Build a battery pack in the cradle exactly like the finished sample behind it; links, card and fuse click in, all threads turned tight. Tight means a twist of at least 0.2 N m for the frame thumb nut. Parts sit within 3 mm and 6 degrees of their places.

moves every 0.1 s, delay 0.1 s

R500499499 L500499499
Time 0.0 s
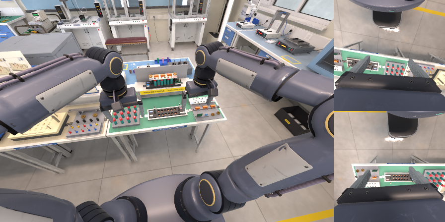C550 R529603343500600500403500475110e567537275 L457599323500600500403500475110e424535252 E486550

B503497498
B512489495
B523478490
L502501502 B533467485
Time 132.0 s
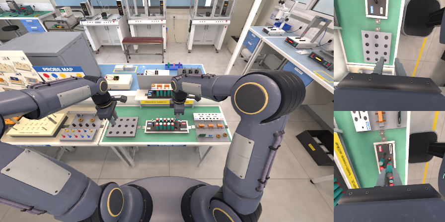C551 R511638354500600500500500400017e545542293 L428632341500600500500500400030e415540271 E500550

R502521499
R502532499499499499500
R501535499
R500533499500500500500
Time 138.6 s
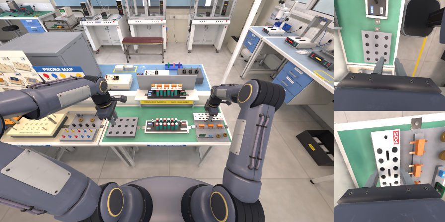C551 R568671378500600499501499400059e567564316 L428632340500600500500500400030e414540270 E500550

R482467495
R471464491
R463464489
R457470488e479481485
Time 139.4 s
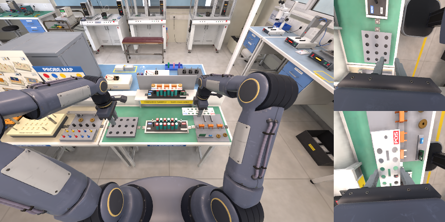C551 R540650370500600500501500400059e553550304 L428632341500600500500500400030e414540271 E500550

R446499484
R446500485
R447500485
R447501485
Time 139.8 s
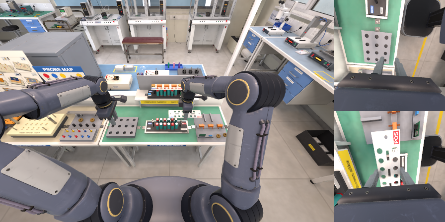C551 R518649364500600500501500400059e544549304 L428632341500600500500500400030e415540271 E500550

R449500485
R456499487
R467499490
R481500494
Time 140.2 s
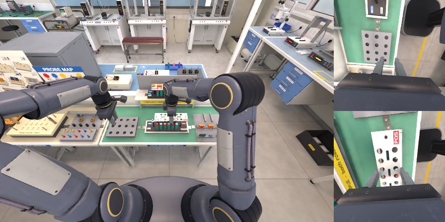C551 R501650359501600500501500400059e536549303 L428632341500600500500500400030e415540271 E500550

hold
hold
hold
hold
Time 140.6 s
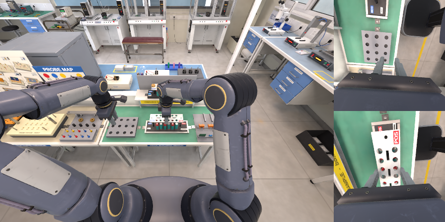C551 R496650358500600500501500400059e533550303 L428632341500600500500500400030e415540271 E500550

hold
R502501499
R502504499e496501500
R502508499
R501508499
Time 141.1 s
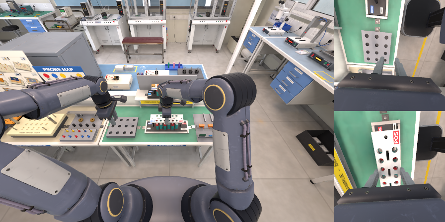C551 R496651358500600500501500400059e533550303 L428632341500600500500500400030e415540271 E500550

R501507499
R501504499
R501502499
hold
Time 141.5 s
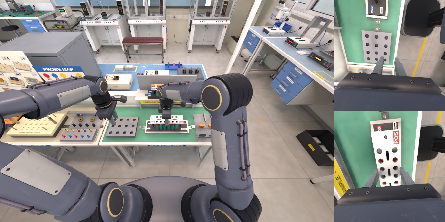C551 R496654358500600500501500400059e532551304 L428632341500600500500500400030e415540271 E500550

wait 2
R501501499
R501503499
R501506499
R500507499
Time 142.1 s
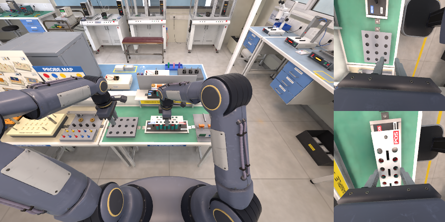C551 R496655358500600500501500400059e532552305 L428632341500600500500500400030e415540271 E500550

R500506499
R501504499
hold
R501500499
